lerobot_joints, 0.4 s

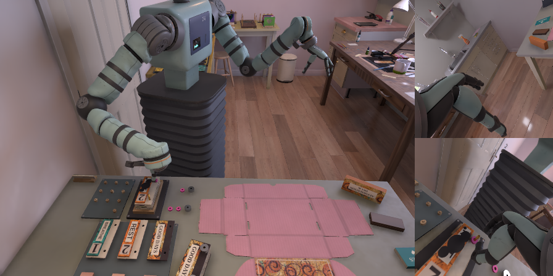R joints -32 44 14 105 126 -134 -64, 75 -435 898, -19 -7 -98, -35 94 0, 15, tips 14 20 91, 14 58 92, 5 37 62. L joints 37 -1 6 104 42 -128 49, 524 184 1116, 0 0 -100, -100 0 0, 81, tips 13 10 103, 18 -89 104, 3 -90 105. Torso joints 402. Base. Camera 527 -976 1519, -34 75 -57, 92 40 -3
{"right_j1.pos": -32.4, "right_j2.pos": 44.4, "right_j3.pos": 13.6, "right_j4.pos": 105.5, "right_j5.pos": 125.9, "right_j6.pos": -134.0, "right_j7.pos": -63.7, "right_grip.pos": 18, "right_thumb_x.pos": 14.3, "right_thumb_y.pos": 20.3, "right_thumb_z.pos": 90.6, "right_index_x.pos": 14.3, "right_index_y.pos": 58.1, "right_index_z.pos": 92.1, "right_middle_x.pos": 5.3, "right_middle_y.pos": 36.8, "right_middle_z.pos": 62.2, "left_j1.pos": 37.1, "left_j2.pos": -0.7, "left_j3.pos": 5.9, "left_j4.pos": 104.3, "left_j5.pos": 41.5, "left_j6.pos": -128.0, "left_j7.pos": 49.1, "left_grip.pos": 100, "left_thumb_x.pos": 12.8, "left_thumb_y.pos": 10.3, "left_thumb_z.pos": 103.3, "left_index_x.pos": 17.8, "left_index_y.pos": -89.0, "left_index_z.pos": 104.3, "left_middle_x.pos": 3.4, "left_middle_y.pos": -89.5, "left_middle_z.pos": 105.2, "t1.pos": 401.6, "forward.pos": 0.0, "left.pos": 0.0, "turn_left.pos": 0.0}

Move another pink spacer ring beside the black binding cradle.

{"right_j1.pos": -32.0, "right_j2.pos": 41.1, "right_j3.pos": 13.1, "right_j4.pos": 103.4, "right_j5.pos": 122.0, "right_j6.pos": -134.0, "right_j7.pos": -66.2, "right_grip.pos": 18, "right_thumb_x.pos": 14.8, "right_thumb_y.pos": 20.2, "right_thumb_z.pos": 90.6, "right_index_x.pos": 14.3, "right_index_y.pos": 58.1, "right_index_z.pos": 92.1, "right_middle_x.pos": 5.3, "right_middle_y.pos": 36.8, "right_middle_z.pos": 61.6, "left_j1.pos": 37.0, "left_j2.pos": -0.7, "left_j3.pos": 5.8, "left_j4.pos": 104.4, "left_j5.pos": 41.5, "left_j6.pos": -128.0, "left_j7.pos": 49.1, "left_grip.pos": 100, "left_thumb_x.pos": 12.8, "left_thumb_y.pos": 10.3, "left_thumb_z.pos": 103.3, "left_index_x.pos": 17.8, "left_index_y.pos": -89.0, "left_index_z.pos": 104.3, "left_middle_x.pos": 3.4, "left_middle_y.pos": -89.5, "left_middle_z.pos": 105.2, "t1.pos": 401.7, "forward.pos": 0.0, "left.pos": 0.0, "turn_left.pos": 0.0}
